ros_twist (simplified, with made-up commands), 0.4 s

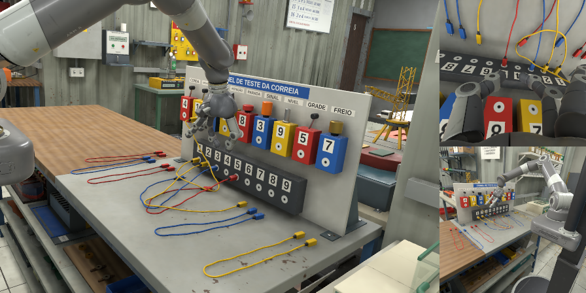R 725 -19 176, 25 6 -97, -15 99 2, 25, tips 0 -26 176, 30 122 159, 0 22 178, -30 123 158. Base. Camera -18 -828 467, 65 71 -27, 75 -65 9

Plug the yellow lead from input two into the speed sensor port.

twist: {linear: {x: -0.039, y: -0.190, z: -0.108}, angular: {x: -0.19, y: 0.35, z: -0.02}}
gripper: {position: 0.023}
thumb: {thumb_x: 0.000, thumb_y: 0.000, thumb_z: 0.000}
index: {index_x: 0.000, index_y: 0.000, index_z: 0.000}
middle: {middle_x: 0.000, middle_y: 0.000, middle_z: 0.000}
ring: {ring_x: 0.000, ring_y: -0.005, ring_z: 0.005}
cmd_vel: {linear: {x: 0.000, y: 0.000}, angular: {z: 0.000}}
